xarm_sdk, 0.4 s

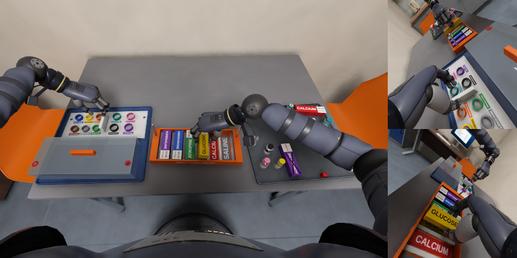R 436 -39 803, 0 18 -98, 5 98 18, 29, tips 15 24 124, 24 67 126, 6 68 125, -10 43 56, -22 41 51. L 549 370 822, 0 0 -100, -3 100 0, 34, tips 15 -23 124, 24 -71 125, 7 -71 125, -10 -40 66, -21 -39 59. Base. Head -1 58. Camera 119 -1 1376, 53 0 -85, -1 -100 0
right.set_servo_cartesian([436.3, -38.9, 802.8, 169.5, -0.6, 177.0])
right.set_gripper_position(259)
right.move_thumb(14.6, 23.5, 124.2)
right.move_index(24.3, 67.3, 125.8)
right.move_middle(6.4, 68.3, 125.3)
right.move_ring(-10.0, 43.0, 55.5)
right.move_little(-21.8, 41.4, 50.7)
left.set_servo_cartesian([548.9, 369.9, 822.2, -179.9, 0.0, -178.5])
left.set_gripper_position(297)
left.move_thumb(15.2, -22.6, 124.4)
left.move_index(23.7, -71.1, 125.3)
left.move_middle(6.8, -71.3, 125.3)
left.move_ring(-10.0, -40.4, 66.3)
left.move_little(-21.0, -39.0, 59.4)
base.move(0.0, 0.0, 0.0)
head.move(-0.5, 57.8)

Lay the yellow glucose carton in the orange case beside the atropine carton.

right.set_servo_cartesian([436.3, -39.0, 774.7, 169.6, -0.4, 176.8])
right.set_gripper_position(129)
right.move_thumb(16.1, 35.5, 121.9)
right.move_index(22.6, 60.6, 123.6)
right.move_middle(6.1, 63.4, 123.9)
right.move_ring(-10.1, 43.2, 55.1)
right.move_little(-21.4, 41.4, 50.8)
left.set_servo_cartesian([549.1, 369.7, 822.3, -179.9, 0.0, -178.5])
left.set_gripper_position(296)
left.move_thumb(15.1, -22.4, 124.4)
left.move_index(23.9, -70.8, 125.5)
left.move_middle(6.8, -71.5, 125.4)
left.move_ring(-9.3, -40.5, 66.0)
left.move_little(-21.4, -39.0, 59.0)
head.move(-0.6, 57.7)
